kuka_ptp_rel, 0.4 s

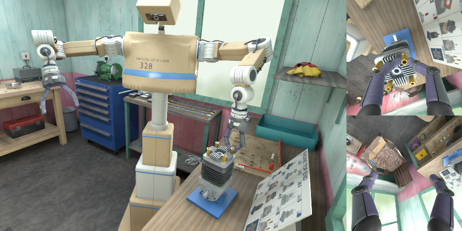R joints 62 71 -46 108 -83 3 15, 405 -373 1211, 30 33 -89, -35 91 22, 120, tips 0 -68 146, 0 68 147. L joints 102 44 -126 88 -63 10 -6, 416 382 1101, 0 0 -100, 76 65 0, 8, tips 0 13 146, 0 -11 146. Torso joints 745. Base. Camera 1174 189 1519, -93 -8 -36, -11 99 6

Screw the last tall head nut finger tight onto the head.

R: PTP_REL {A1 -0.57, A2 0.07, A3 -0.25, A4 -0.08, A5 0.70, A6 -0.28, A7 -0.29}
L: PTP_REL {A1 -1.40, A2 -0.05, A3 1.41, A4 -0.98, A5 -0.71, A6 -0.50, A7 -47.13}
L: GRIP(0.0)
SET_torso({t1 3.6})
